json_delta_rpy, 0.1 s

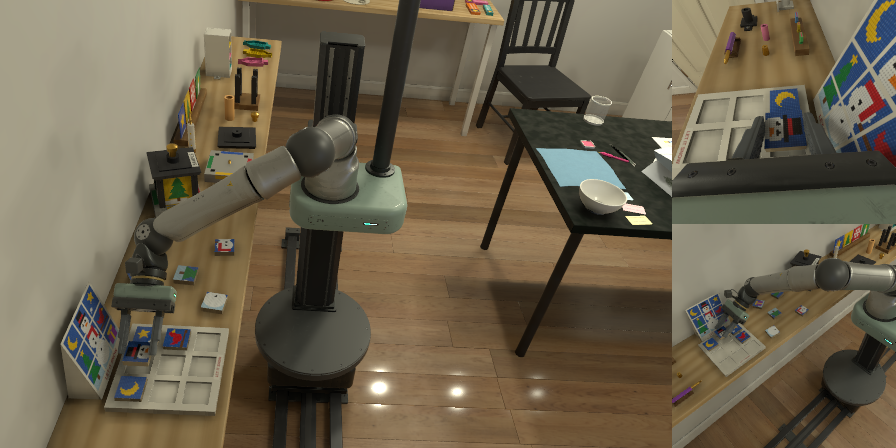R 648 -376 898, 83 0 -56, 0 -100 0, 46. Base. Camera 1343 -91 1799, -78 7 -63, 1 100 10

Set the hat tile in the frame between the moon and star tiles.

{"arm": {"grip": 0.32}}
